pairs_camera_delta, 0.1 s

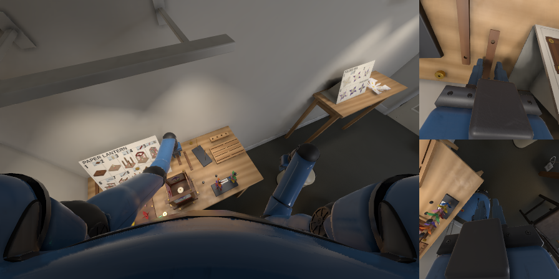R 393 152 742, 6 45 89, 98 17 -15, 18. L -240 113 1027, 0 54 84, -92 34 -21, 29. Base. Camera 965, 0 -54 -84

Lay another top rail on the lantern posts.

R: position x=+0 y=+0 z=+0 | L: position x=+0 y=+0 z=+1 rotation rx=+0.1 ry=-0.1 rz=+0.0
